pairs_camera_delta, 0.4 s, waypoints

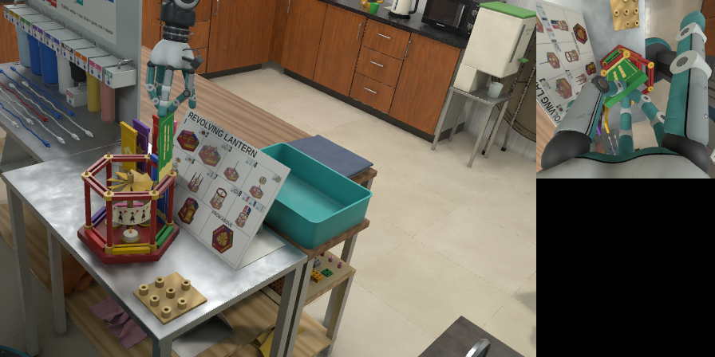R -234 -168 1229, -18 94 29, -96 -23 17, 8, tips 0 -12 146, 100 -33 140, 7 10 146, -6 10 146, -89 -29 145. Base. Camera 1715, 14 -85 -50

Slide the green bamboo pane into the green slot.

position x=-2 y=+13 z=+7 rotation rx=+0.0 ry=-0.5 rz=-0.2 grip=+1 thumb thumb_x=+0 thumb_y=+25 thumb_z=-18 index index_x=+0 index_y=+0 index_z=+0 middle middle_x=-9 middle_y=-22 middle_z=-16 ring ring_x=+9 ring_y=-21 ring_z=-16 little little_x=+0 little_y=+0 little_z=+0
